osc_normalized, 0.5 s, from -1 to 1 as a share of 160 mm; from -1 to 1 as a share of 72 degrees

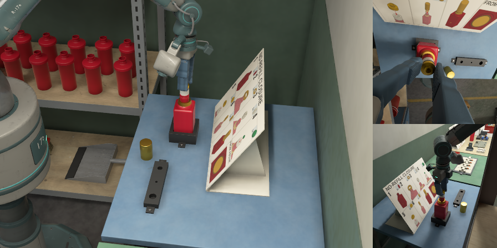R 615 113 1014, -4 -14 -99, -30 -94 14, 27. Base. Camera 634 -1204 1955, -1 77 -64, 100 1 0

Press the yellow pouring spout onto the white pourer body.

[-0.003, -0.006, -0.082, 0.000, 0.000, 0.000, 0.52, 0.000, 0.000, 0.000]
